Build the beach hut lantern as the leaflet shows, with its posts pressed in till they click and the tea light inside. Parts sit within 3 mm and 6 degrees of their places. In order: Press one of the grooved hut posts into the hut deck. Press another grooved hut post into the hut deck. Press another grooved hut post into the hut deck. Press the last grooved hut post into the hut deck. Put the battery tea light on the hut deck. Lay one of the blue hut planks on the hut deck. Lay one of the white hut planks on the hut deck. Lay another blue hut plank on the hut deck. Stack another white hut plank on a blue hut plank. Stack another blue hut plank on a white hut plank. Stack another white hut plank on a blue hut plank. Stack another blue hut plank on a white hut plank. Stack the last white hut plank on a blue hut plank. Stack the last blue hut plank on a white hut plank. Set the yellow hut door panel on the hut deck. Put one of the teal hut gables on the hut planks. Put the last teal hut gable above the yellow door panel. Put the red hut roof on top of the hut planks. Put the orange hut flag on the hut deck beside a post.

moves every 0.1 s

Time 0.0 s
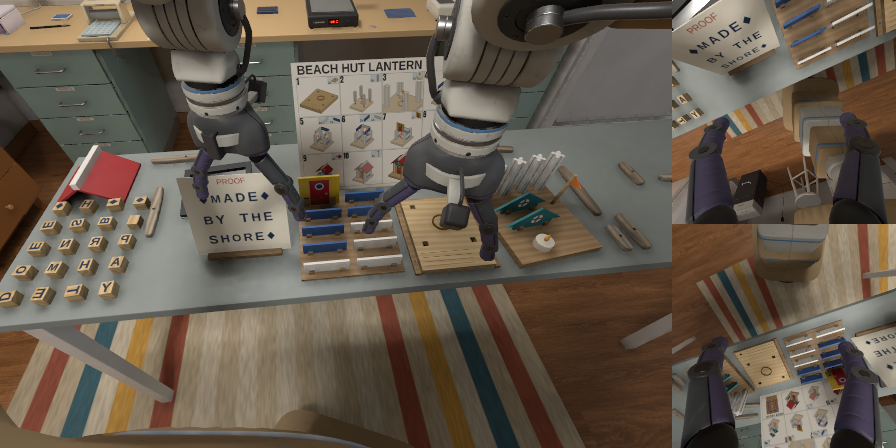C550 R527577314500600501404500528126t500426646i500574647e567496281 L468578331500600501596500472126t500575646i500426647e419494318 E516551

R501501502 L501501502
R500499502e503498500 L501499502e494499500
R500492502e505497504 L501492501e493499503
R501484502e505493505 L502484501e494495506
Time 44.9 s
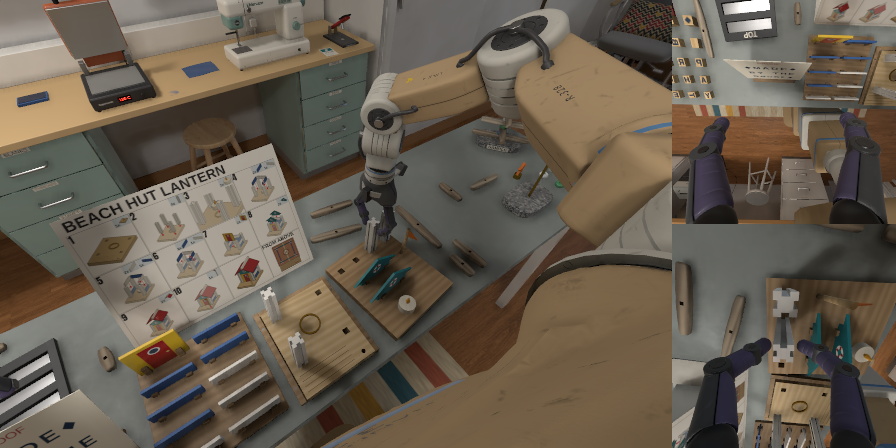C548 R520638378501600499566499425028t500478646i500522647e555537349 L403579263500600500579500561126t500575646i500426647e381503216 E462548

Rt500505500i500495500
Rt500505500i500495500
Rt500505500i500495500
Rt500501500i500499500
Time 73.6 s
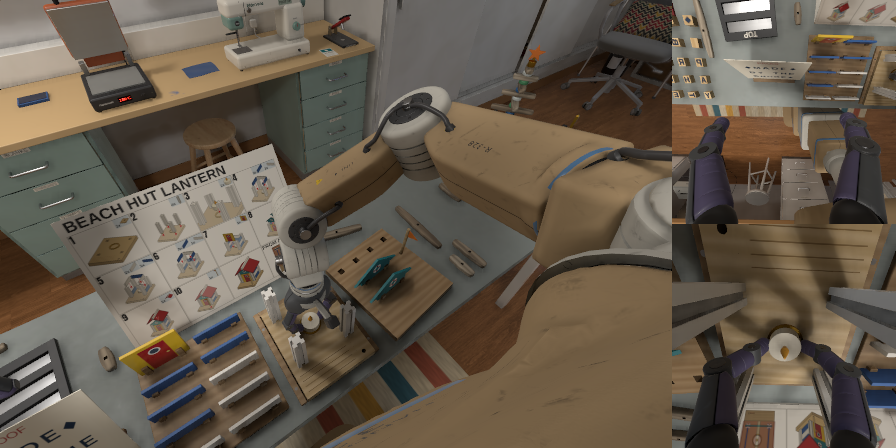C548 R485656328499600501417499444032t500476646i500525646e527556342 L403580263500600500579500561126t500575646i500426647e381503216 E462548

Rt500501500i500499500
Rt500498500i500502500
Rt500496500i500504500
Rt500492500i500506500
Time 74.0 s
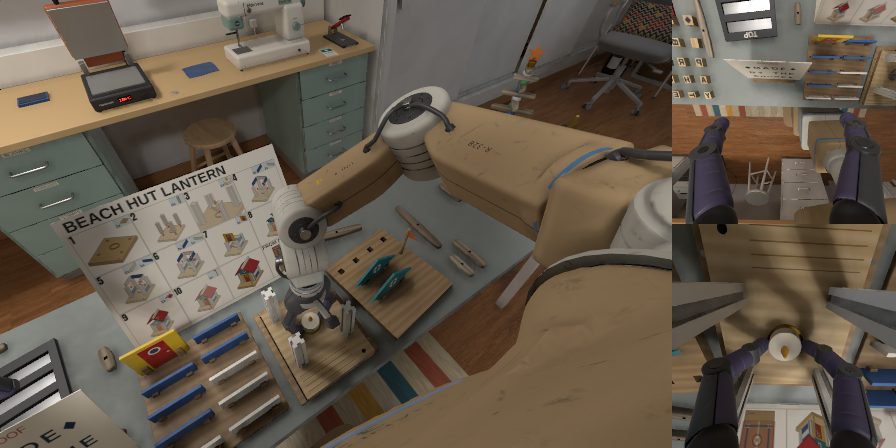C548 R485656328499600501417499444037t500474646i500527647e527556342 L403580263500600500579500561126t500575646i500426647e381503216 E462548

Ri500506500
Rt500496500i500503500
hold
hold
hold
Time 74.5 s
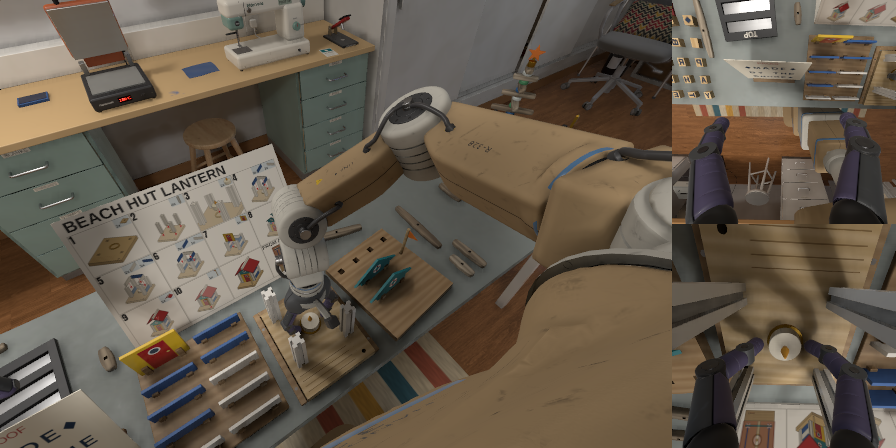C548 R485656328499600501417499444048t500468646i500532647e527556342 L403580263500600500579500561126t500575646i500426647e381503216 E462548

R501488500
R501475500
R500470499
R500471499500501500500
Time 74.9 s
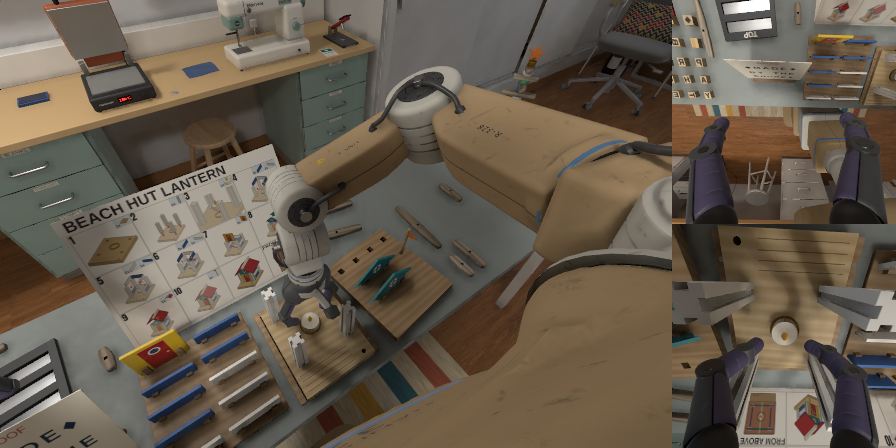C548 R485646328498600501417499444048t500468646i500532647e528550344 L403580263500600500579500561126t500575646i500426647e381503216 E462548

R501483499
R501495499
hold
hold
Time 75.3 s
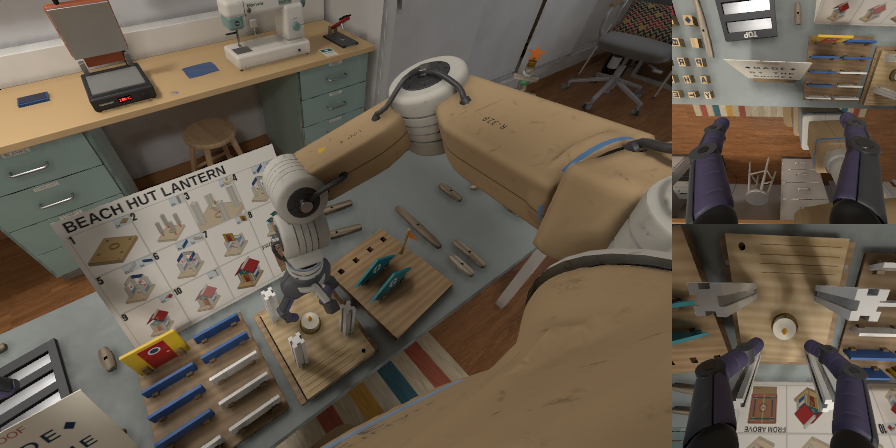C548 R485643328498600501417499445048t500468646i500532647e529547345 L403580263500600500579500561126t500575646i500426647e381503216 E462548

B500501500
B500507500
B501519500
B501532500
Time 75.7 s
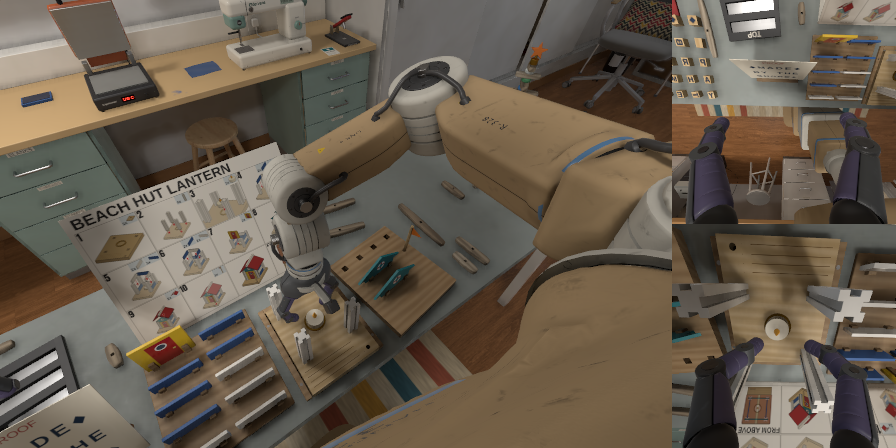C548 R484643327498600501417499445048t500468646i500532647e527547344 L403579263499600500579501561126t500575646i500426647e380503215 E462548

B501543500
B501552501
B501559501
B502561500
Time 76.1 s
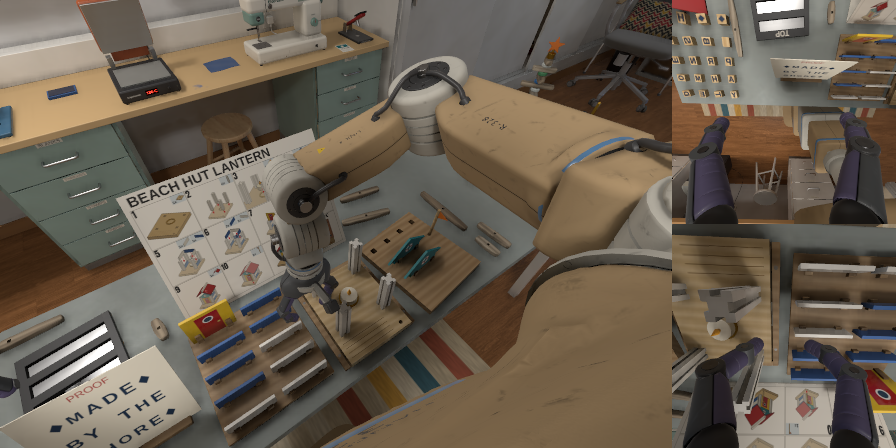C548 R485643328499600501417499445048t500468646i500532647e531547347 L403580264500600500579500561126t500575646i500426647e384503218 E462548

B502560500
B501556501
B501549501
B501541501
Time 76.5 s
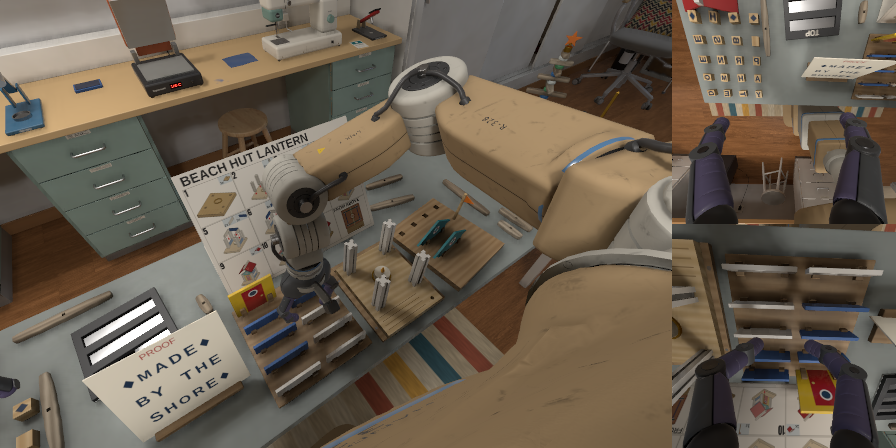C548 R485643328499600501417500445048t500468646i500532647e531548347 L403580264500600500579500561126t500575646i500426647e383503218 E462548

B501530500
B500517500
hold
hold
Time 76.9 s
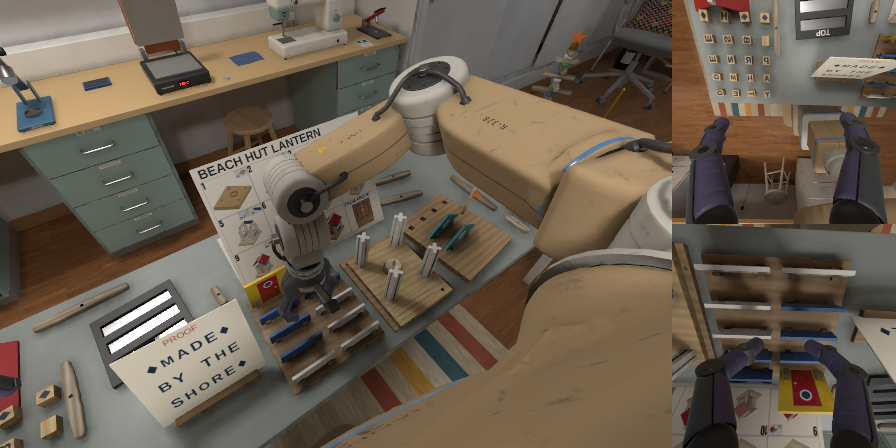C548 R485643328499600501417500445048t500468646i500532647e529548346 L404580264500600500579500561126t500575646i500426647e382503217 E462548

hold
hold
hold
hold
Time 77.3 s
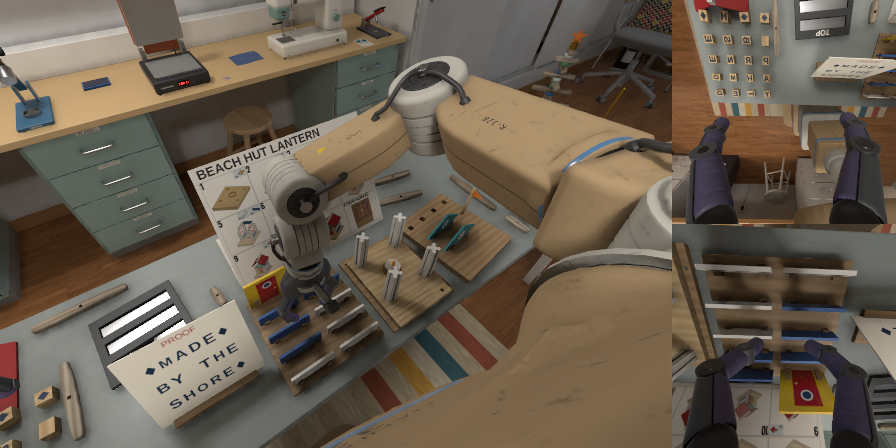C548 R485643328499600501417499445048t500468646i500532647e529547345 L403580263500600500579500561126t500575646i500426647e381503216 E462548

hold
R502501507500492500500t500513500i500488500
R504501513500483500500
R504501514500476500500t500512500i500487500
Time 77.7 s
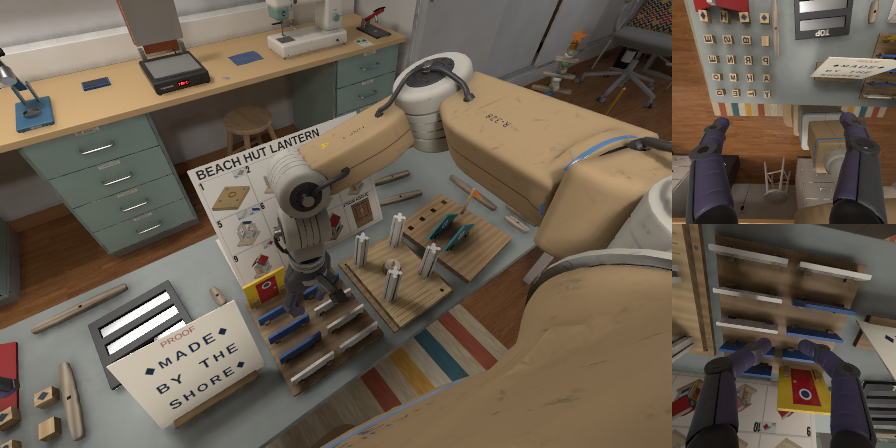C548 R486643332498600501427499431028t500479647i500523647e530547345 L403580263500600500579500561126t500575646i500426647e381503216 E462548

R504501512500472500500t500504499i500495499
R504501512501471500500t500507498i500490497
R503500512501471500500t500503499i500497499
R504501512500471500500t500506498i500492498
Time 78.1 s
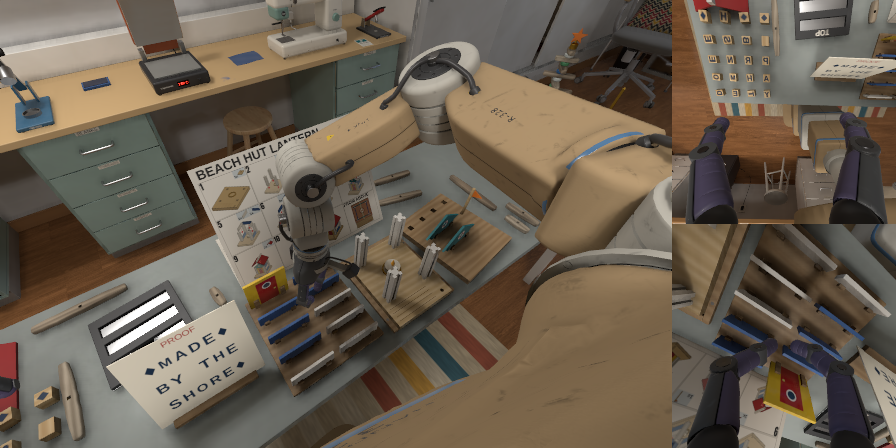C548 R487643337498600501463500407014t500485645i500515645e532544346 L403580263500600500579500561126t500575646i500426647e381503216 E462548

R503501512500470500500t500498501i500502502e500490501
R503501511501471499500
R503501511501471499500
R504501511500471500500i500502500
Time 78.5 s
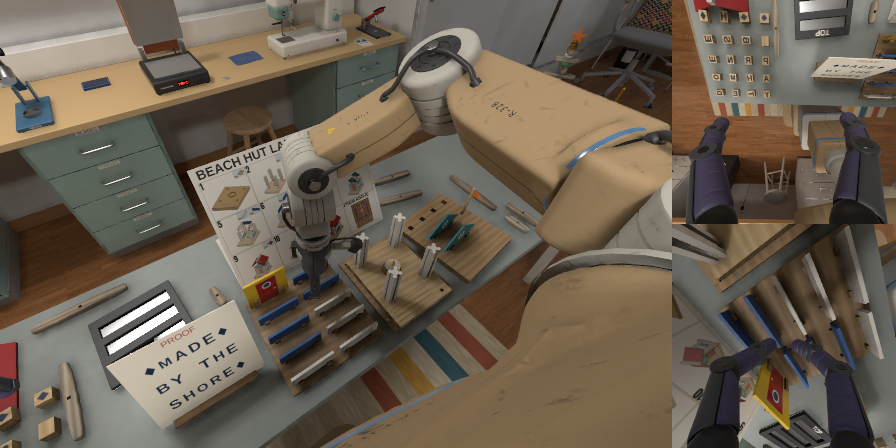C548 R488643342499600500507500400017t500483646i500517647e531541347 L403580263500600500579500561126t500575646i500426647e381503216 E462548

R504501512500471500500
R503502512500470500500
R503505512500471499500
R503511511500478499500
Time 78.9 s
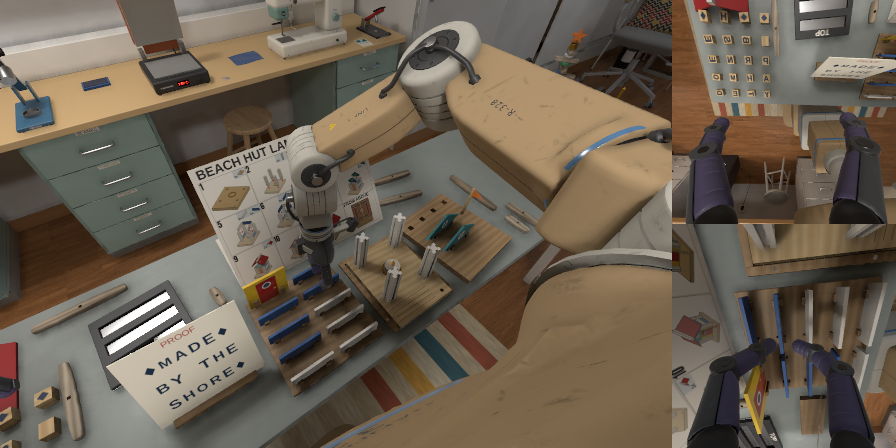C548 R489645348500600500548500412018t500483646i500517646e531540347 L403580263500600500579500561126t500575646i500426647e381503216 E462548

R504515511501486500500e499511499
R503511507501494500500
R502504502500498500500
hold
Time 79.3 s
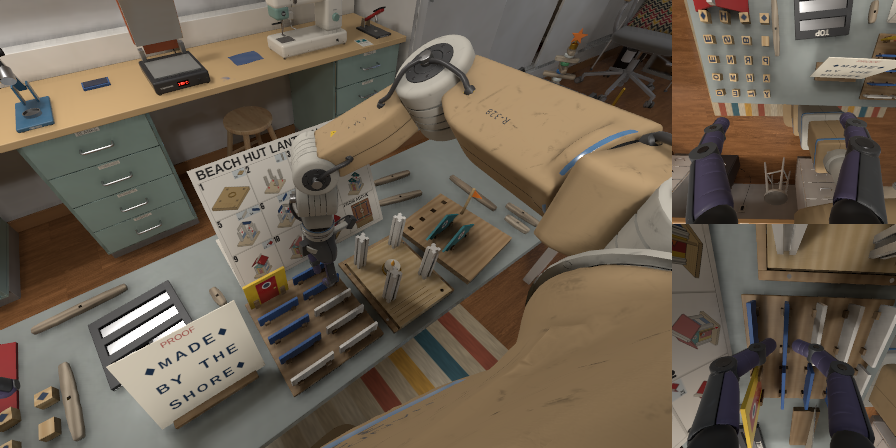C548 R490648351500600500555500417018t500483646i500517646e531543346 L403580263500600500579500561126t500575646i500426647e381503216 E462548

hold
hold
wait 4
R500507497
R499512496
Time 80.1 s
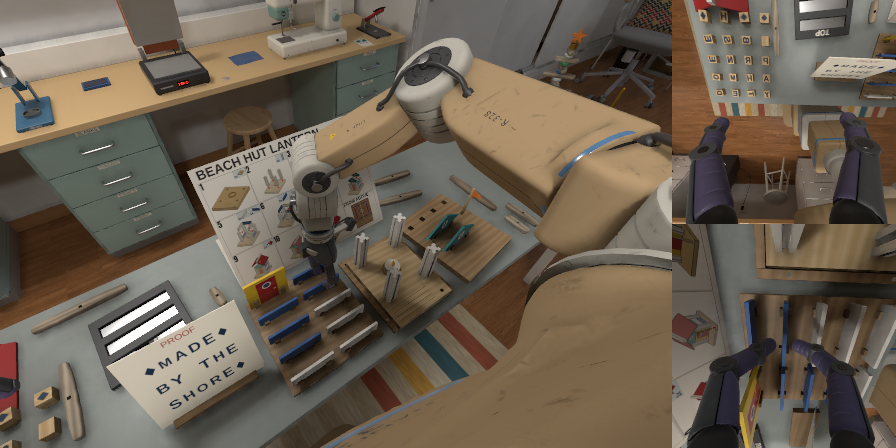C548 R490650350500600500555500417018t500483646i500517646e531544346 L403580263500600500579500561126t500575646i500426647e381503216 E462548

R499513497
R500512498
R501511499501501501500
R501510499t500505500i500495500
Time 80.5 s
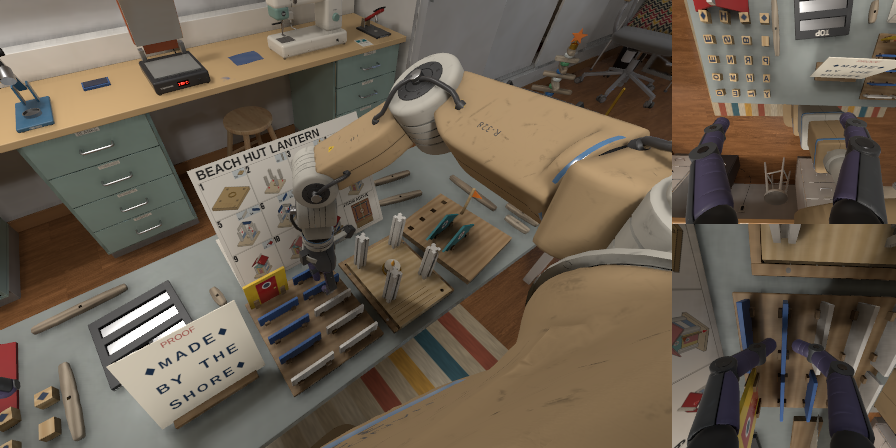C548 R490655350500600500555500416018t500483646i500517646e529547345 L403580263500600500579500561126t500575646i500426647e381503216 E462548

R501511499
R501510499t500505500
R501507499t500505500i500495500
Rt500505500i500495500
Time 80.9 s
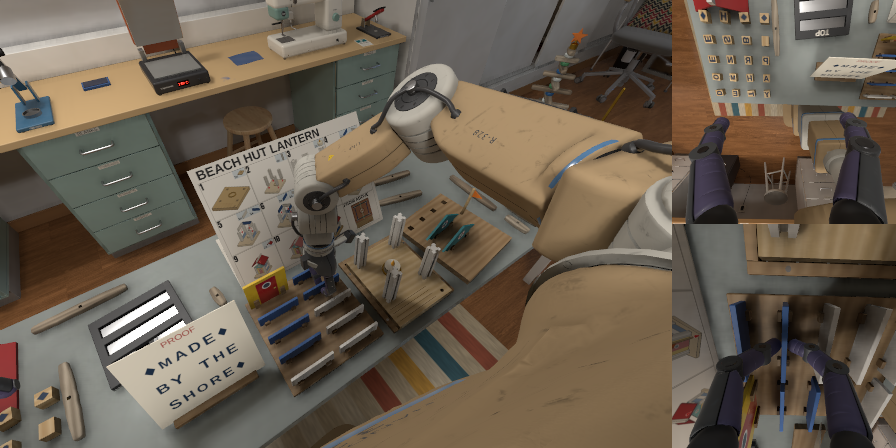C548 R490658350500600500555500416007t500489646i500512646e529550344 L403580263500600500579500561126t500575646i500426647e381503216 E462548

Rt500505500i500495500
Rt500501500i500499500
R501498499t500507496i500490495
R502484499t500513493i500481490
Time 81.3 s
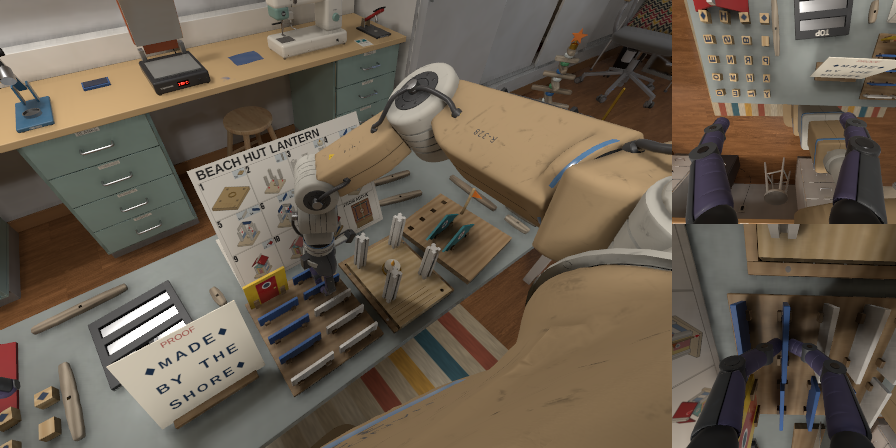C548 R490658350500600500555501416003t500491646i500510647e529550344 L403580263500600500579500561126t500575646i500426647e381503216 E462548

R504469500500501500500t500517491i500475486
R509464501500508500500
R515467501499516500500
R518472502499523500500
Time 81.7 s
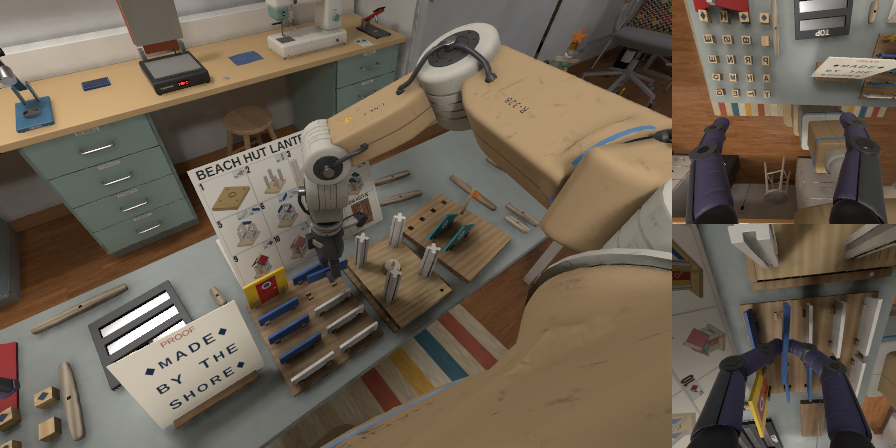C548 R494642350499600500540501408000t500492645i500509646e537540348 L403580263500600500579500561126t500575646i500426647e381503216 E462548

R518480502500527499500
R518483502500529499500
R518483502500530500500e519489503
R518484502499529500500
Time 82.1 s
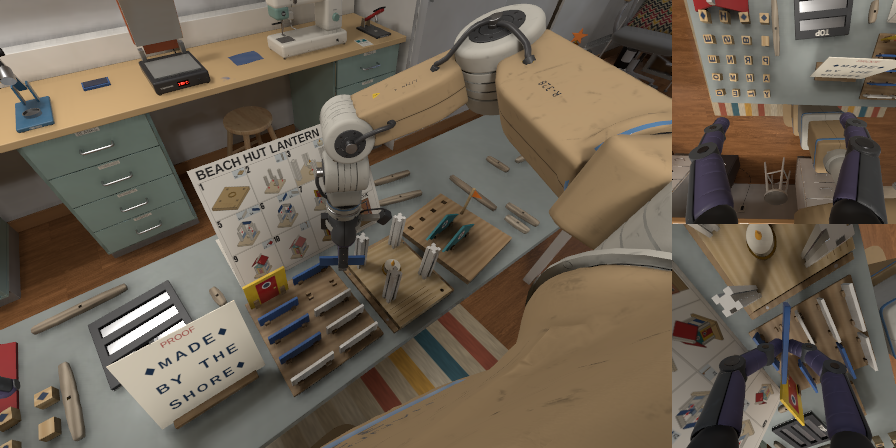C548 R501635351500600501502501400000t500492645i500509646e547536349 L403580263500600500579500561126t500575646i500426647e381503216 E462548

R518484502499529500500
R518486501500529500500
R518487502500529499500
R517489502500529499500
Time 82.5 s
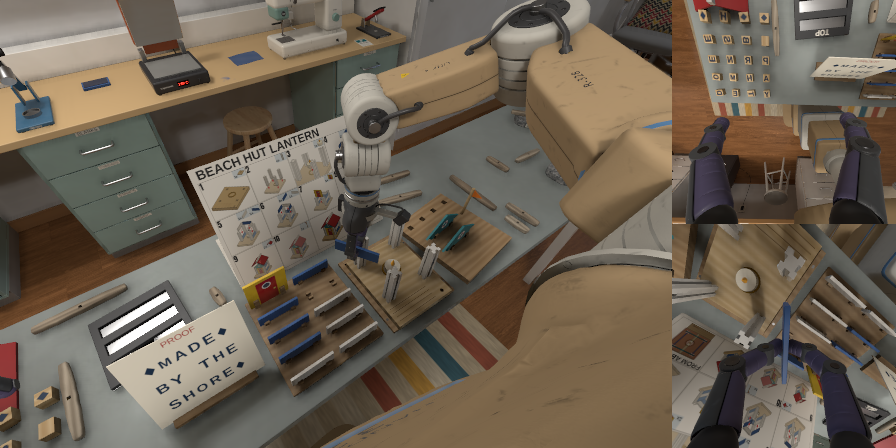C548 R510627353500600501455501411000t500492645i500509646e556533350 L403580263500600500579500561126t500575646i500426647e381503216 E462548

R518491502500530500500
R518493501500529500500
R518497501500528500500e516497498
R517504502500521500500
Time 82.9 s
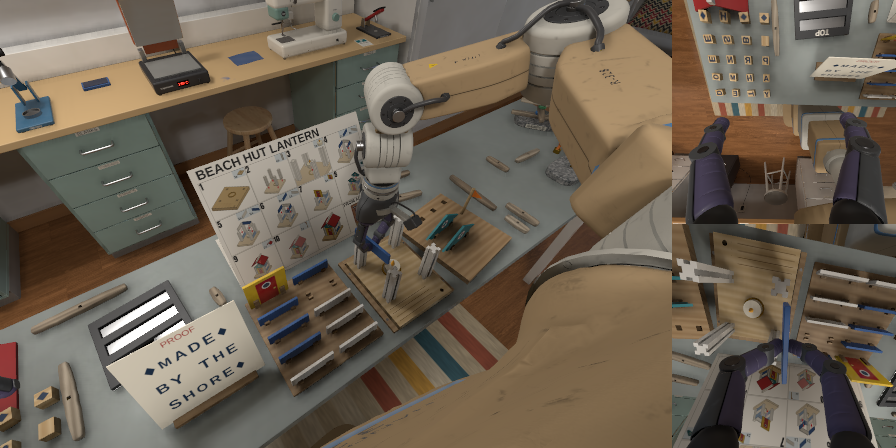C548 R517625354500600501422500437000t500492645i500509646e564533349 L403580263500600500579500561126t500575646i500426647e381503216 E462548

R515510502500514500500
R510509501
R503504499500502500500
hold
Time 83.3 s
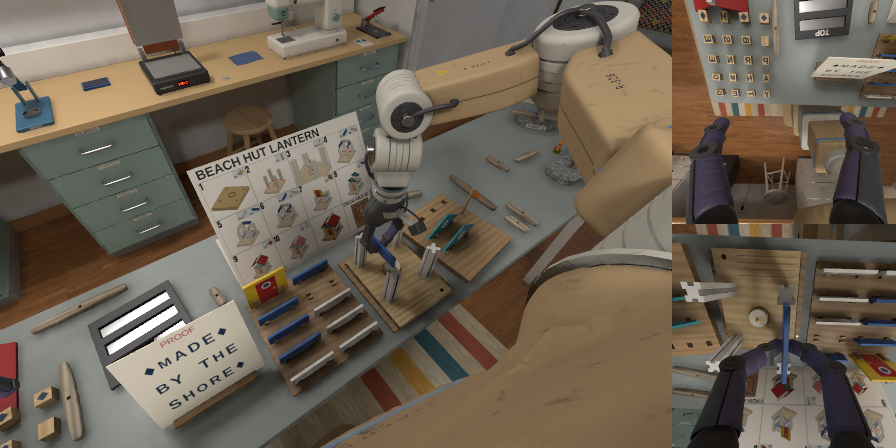C548 R521627355500600501416500445000t500492645i500509646e568534348 L403580264500600500579500561126t500575646i500426647e381503216 E462548

hold
hold
hold
hold
R500500499
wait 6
R500502499499500501500
R501503500497500503500
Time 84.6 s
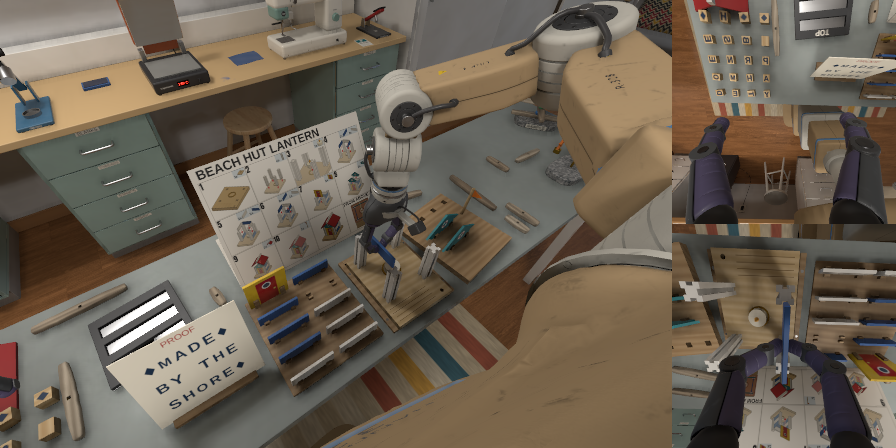C548 R520627355500600500417500445000t500492645i500509646e568534348 L403580264500600500579500561126t500575646i500426647e381503216 E462548

R501504501497500504500
hold
R501503499
hold
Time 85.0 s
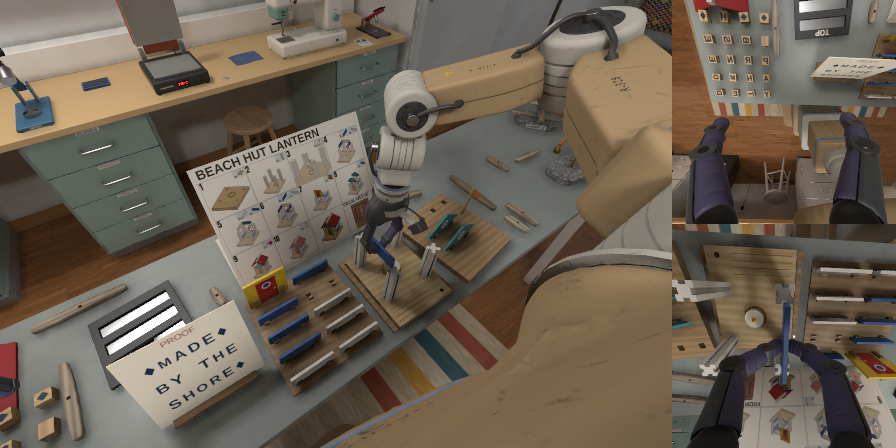C548 R520629355496600497417495445000t500492645i500509646e570535348 L403580264500600500579500561126t500575646i500426647e381503216 E462548

R500503499
R500504499
R501505499
R501505499
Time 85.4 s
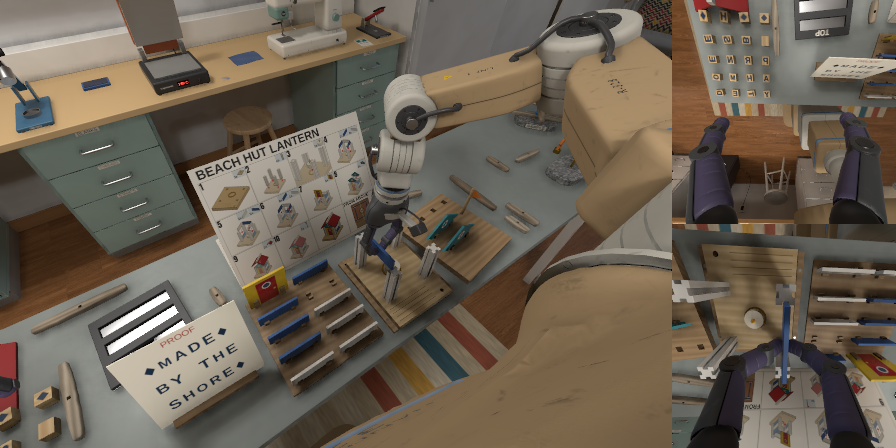C548 R521630355496600497417495445000t500492645i500509646e570536348 L403580264500600500579500561126t500575646i500426647e381503216 E462548

R500504499
hold
R500501499
hold
hold
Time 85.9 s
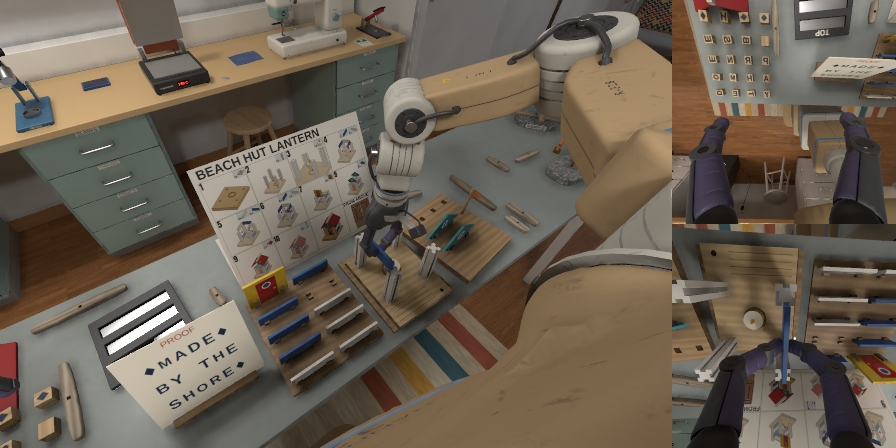C548 R520631355496600497417495445000t500492645i500509646e569536348 L403580264500600500579500561126t500575646i500426647e381503216 E462548

R501511499
R501523499
R500528499
R500528499
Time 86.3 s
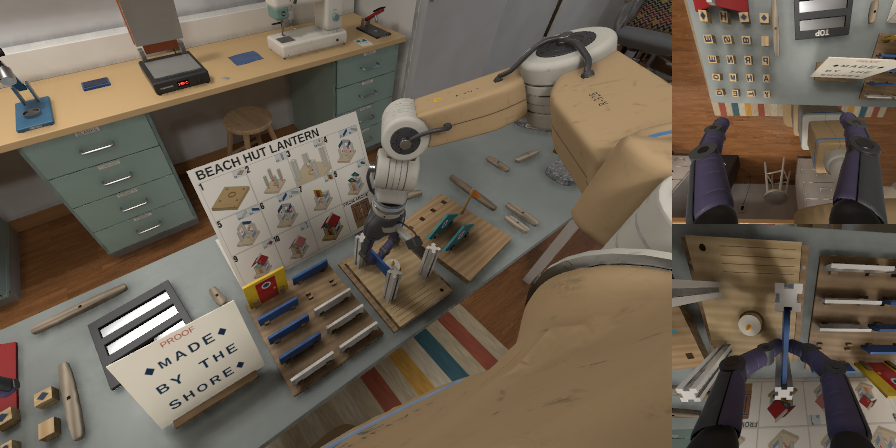C548 R520639355496600497417495445000t500492645i500509646e567541348 L403580264500600500579500561126t500575646i500426647e381503216 E462548

R501528499
R501528498
R500527498e491510500
R501525499
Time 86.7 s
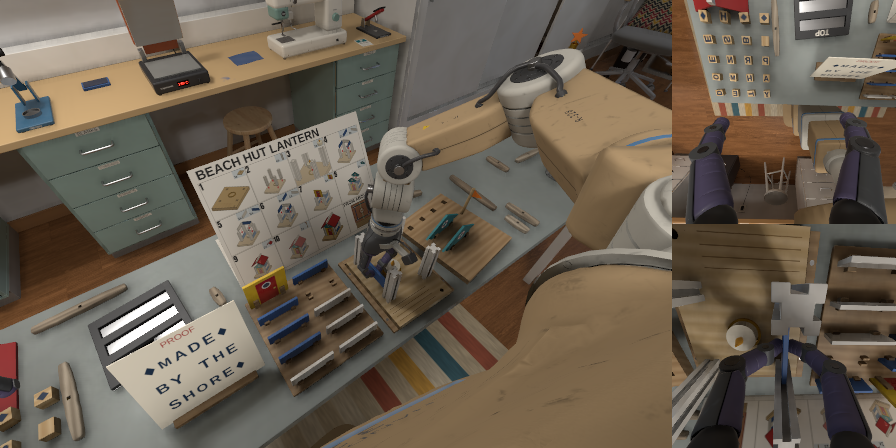C548 R520652355496600497417495445000t500492645i500509646e564547348 L403580264500600500579500561126t500575646i500426647e381503216 E462548

R500517499
R500509499t500512494i500481491
Rt500504498i500493497
R500501499t500499500i500501500
Rt500497500i500503500
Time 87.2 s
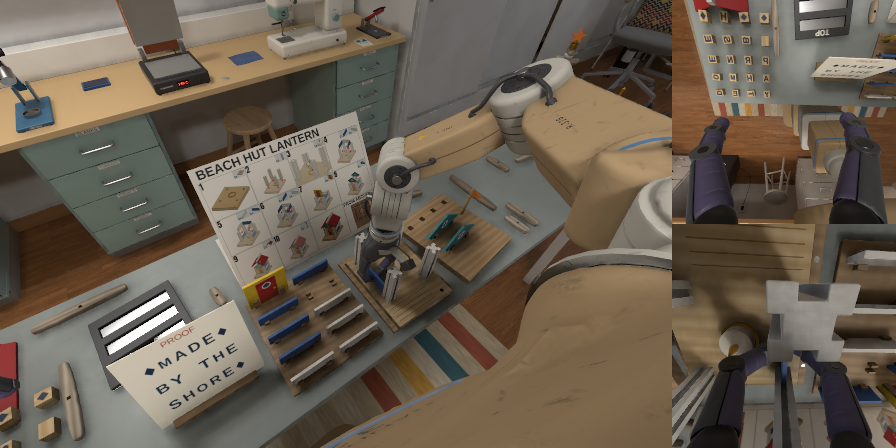C548 R521656355496600497417495445002t500491646i500510646e562549348 L403580263500600500579500561126t500575646i500426647e381503216 E462548

Rt500495500i500505500
Rt500493500i500506500
Rt500495500i500504500
hold
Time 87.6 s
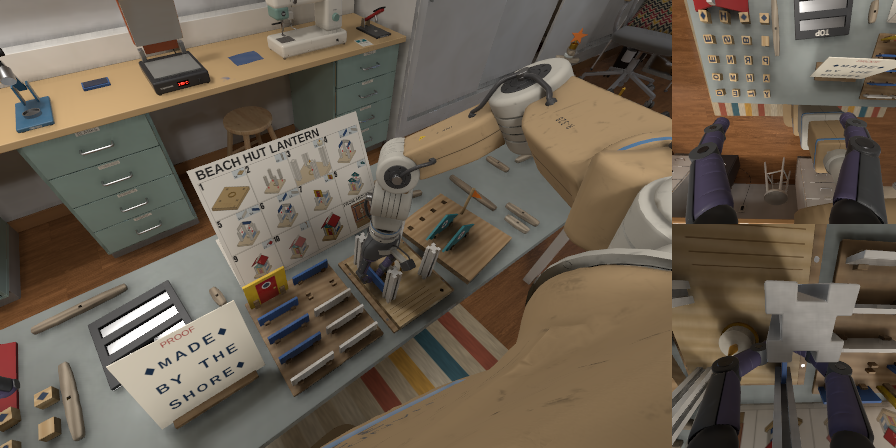C548 R520656355496600497417495445015t500485646i500515646e562549348 L403580264500600500579500561126t500575646i500426647e381503216 E462548

hold
hold
R500484499
R500469497500499500500
R498469490500491500500
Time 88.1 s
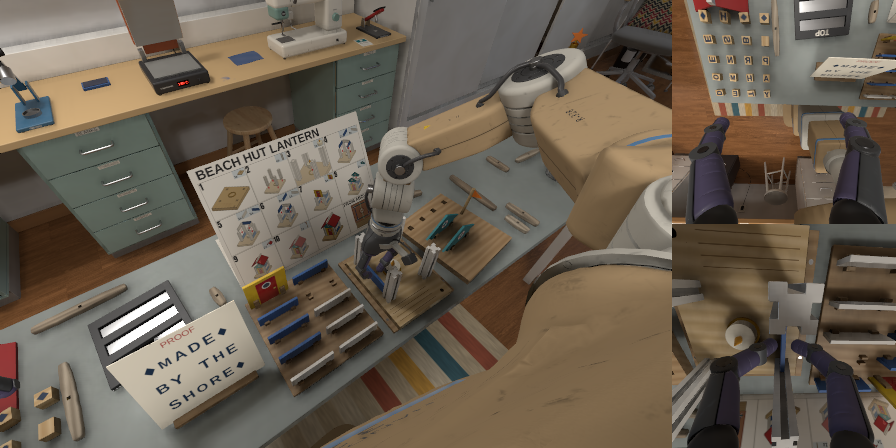C548 R520651355496600497417495445015t500484646i500516646e565545348 L403580263500600500579500561126t500575646i500426647e381503216 E462548

R496478483500483500500
R494488481500477500500
R493496481501473500500
R491500483501471500500
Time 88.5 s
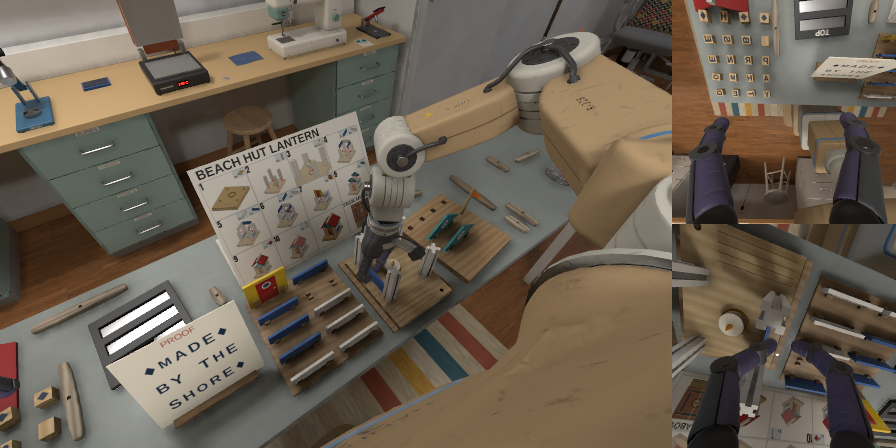C548 R518642347496600497439496421015t500484646i500516646e564542348 L403580264500600500579500561126t500575646i500426647e381503216 E462548

R489502484501470500500e481495503
R488503485501470500500e479495503
R486502487501471500500e480497502
R484502489501471500500e479500501
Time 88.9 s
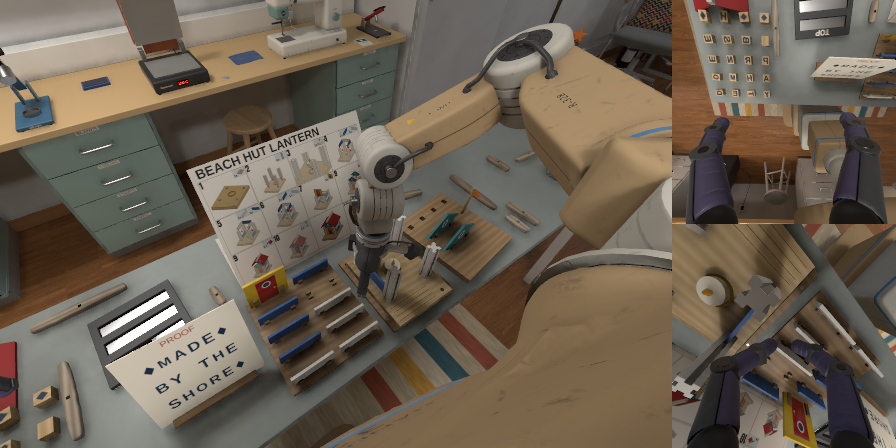C548 R513642342498600497475497403015t500484646i500516646e556540349 L403579264500600500579500561126t500575646i500426647e381503216 E462548

R483502492501471500500e475500500
R483503494501471499500
R481502496501470500500
R481503498501471500500
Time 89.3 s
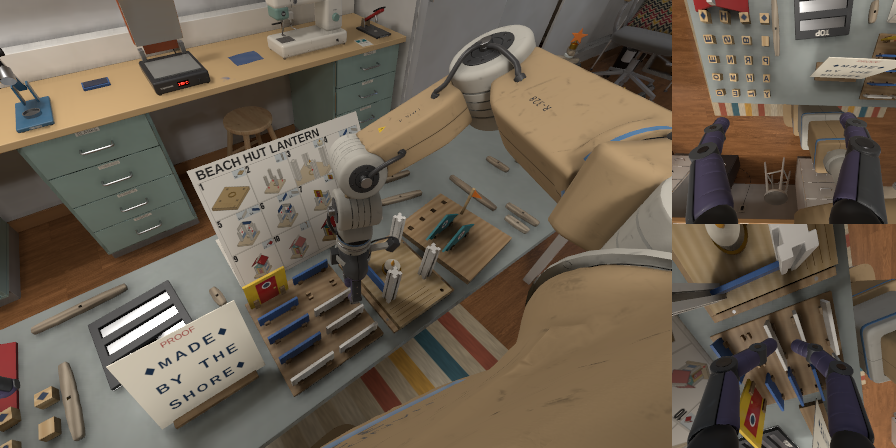C548 R504644339499600498525498403015t500484646i500516646e546541349 L403580264500600500579500561126t500575646i500426647e381503216 E462548

R482506500502472500500
R484512501502479500500
R486517502501487500500
R491512501500493500500
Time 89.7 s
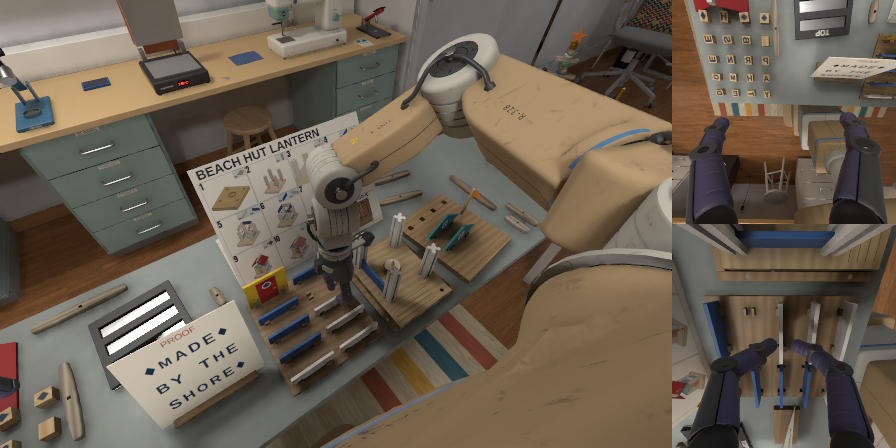C548 R498647339500600500553500415015t500484646i500516646e537544348 L403580263500600500579500561126t500575646i500426647e381503216 E462548

hold
hold
hold
hold
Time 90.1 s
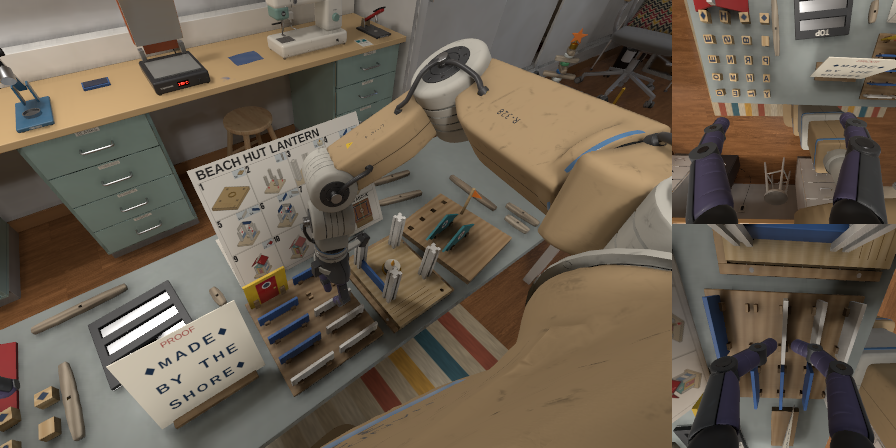C548 R496649340500600500556500417015t500484646i500516646e536544347 L403580263500600500579500561126t500575646i500426647e381503216 E462548

hold
R501501500
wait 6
R501509499
R502517499501501500500t500504500i500496500
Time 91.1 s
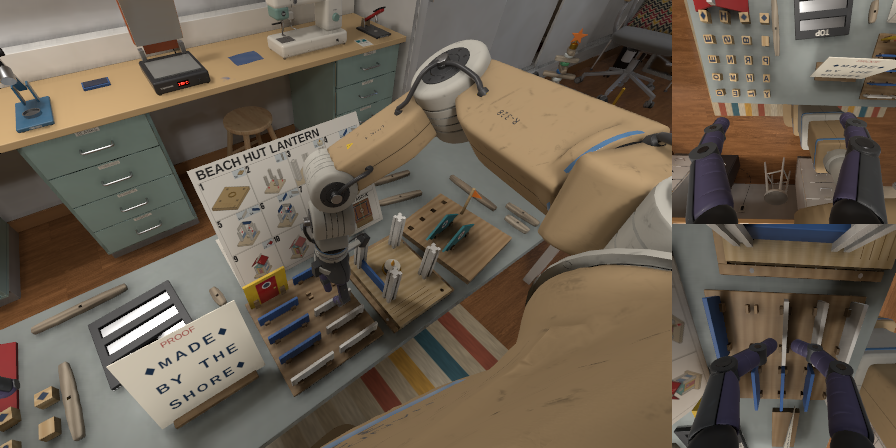C548 R496651340500600500556500417015t500484646i500516646e536545347 L403580263500600500579500561126t500575646i500426647e381503216 E462548

R501520499
R501519499t500504500i500496500e499516497
R501512499t500504500i500496500e502511498
Rt500504500i500496500
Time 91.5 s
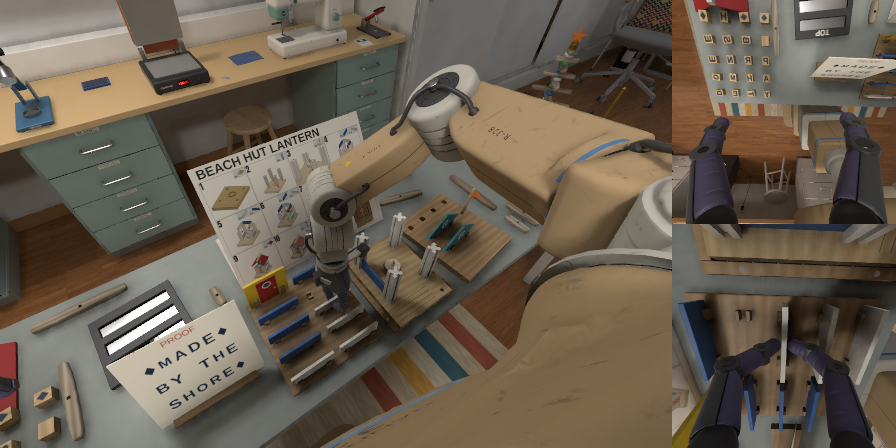C548 R497657340501600500555500417008t500488646i500512646e536551346 L403579263500600500579500561126t500575646i500426647e381503216 E462548

Rt500504500i500496500
Rt500499500i500499500
R501498500t500505497i500490495
R502487500t500512494i500481491
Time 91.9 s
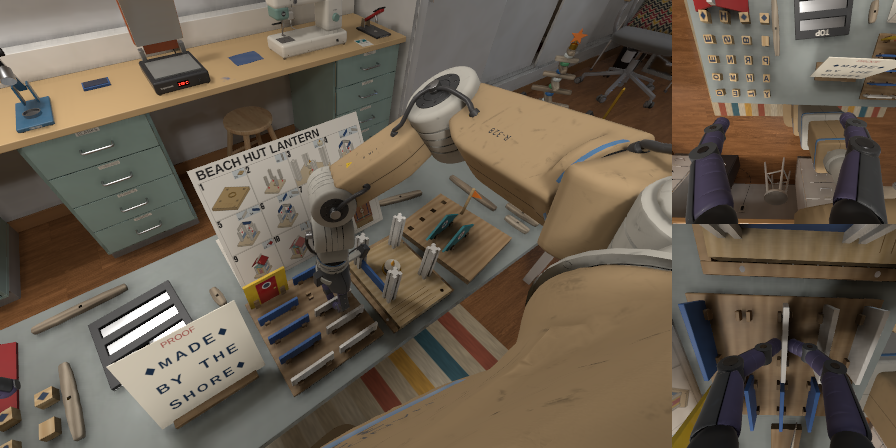C548 R497658340500600500555500417004t500490646i500510647e536551346 L403580263500600500579500561126t500575646i500426647e381503216 E462548

R504473501t500517491i500476487
R513465504t500516492i500478488
R523463508
R529465513499500499500
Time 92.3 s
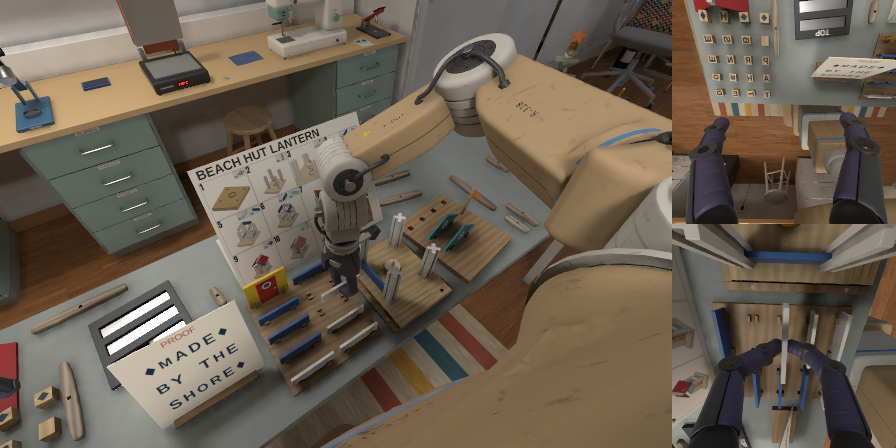C548 R501645342500600501555501417000t500492645i500508645e545541349 L403580263500600500579500561126t500575646i500426647e381503216 E462548

R531468517498500499500i500478488
R531469521498500499500
R529471525499500498500
R526476531499500498500
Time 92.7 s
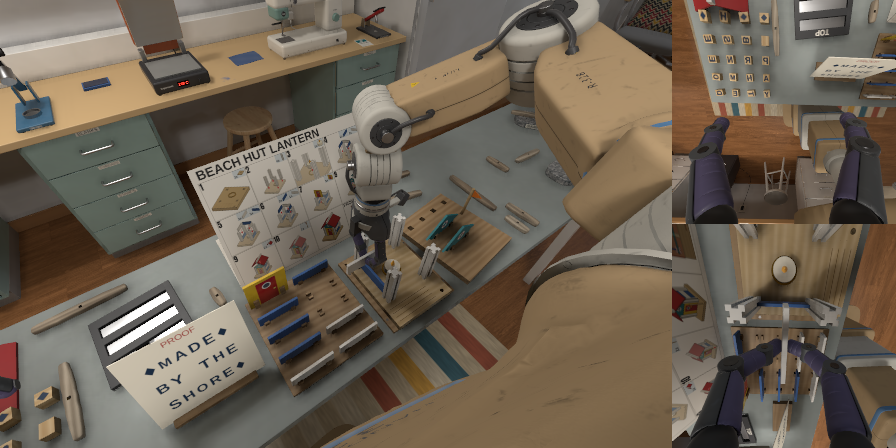C548 R515629351501600499555498417000t500492645i500508646e560532349 L403580263500600500579500561126t500575646i500426647e381503216 E462548

R523483537e512487497
R518491540499500499500e502490499
R513497539499500498500
R508506530
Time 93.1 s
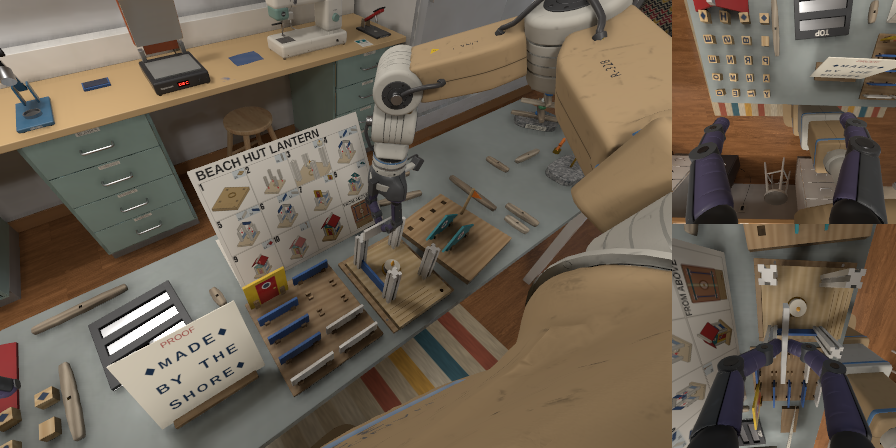C548 R523624367502600497555496417000t500492645i500508645e563529349 L403580264500600500579500561126t500575646i500426647e381503216 E462548

R504513520
R502510510
R501504502
hold
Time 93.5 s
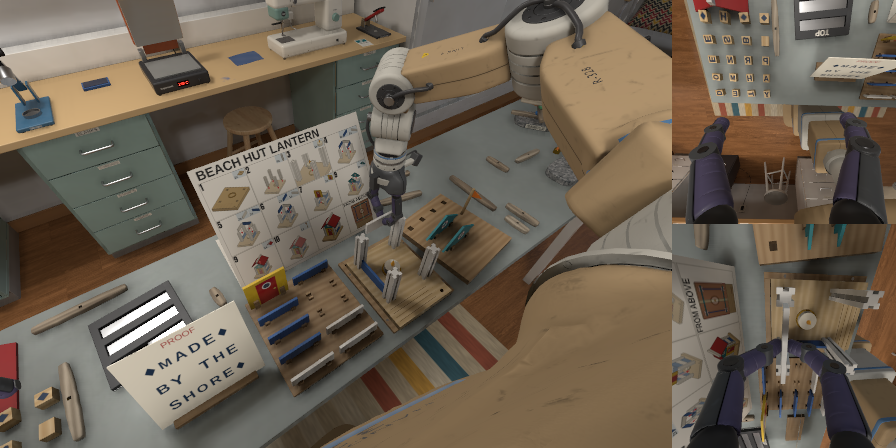C548 R525628374503600496555495417000t500492645i500508645e560531349 L403580263500600500579500561126t500575646i500426647e381503216 E462548

hold
hold
hold
R500501498
R499501497
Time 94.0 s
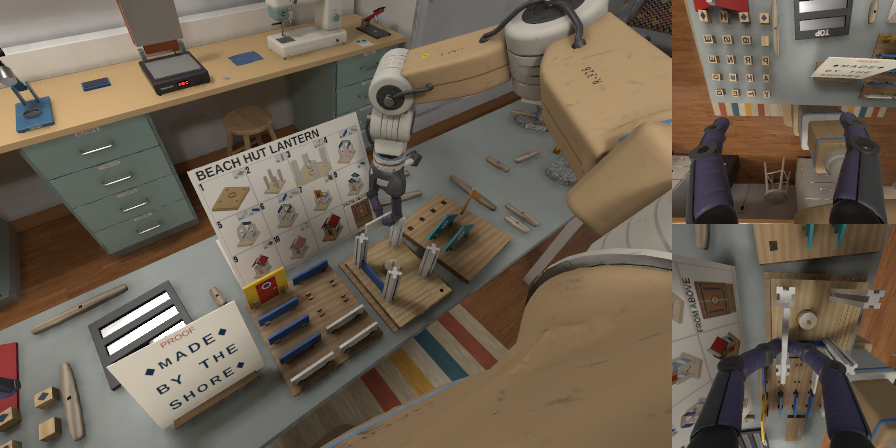C548 R524628374503600497555495417000t500492645i500508645e560531349 L403580263500600500579500561126t500575646i500426647e381503216 E462548

hold
hold
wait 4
R501500499500500501500
R501501499501500502500
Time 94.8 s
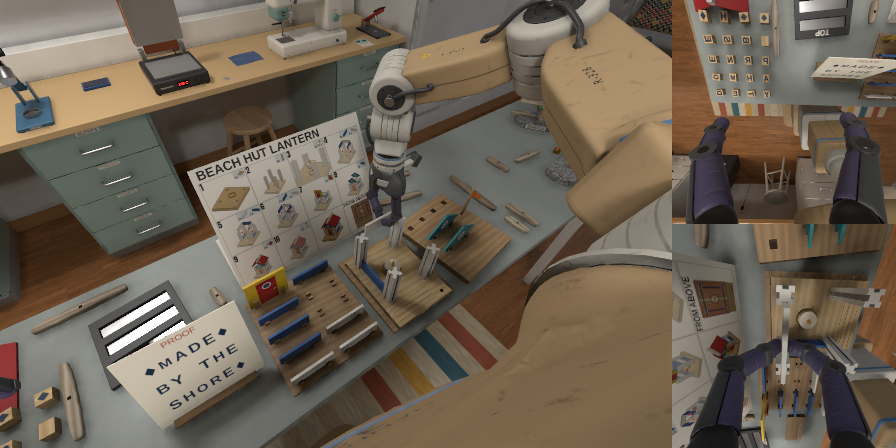C548 R524628374503600497555496417000t500492645i500508645e560531349 L403580263500600500579500561126t500575646i500426647e381503216 E462548

R501502498
R501503498
R501504499
R501505499
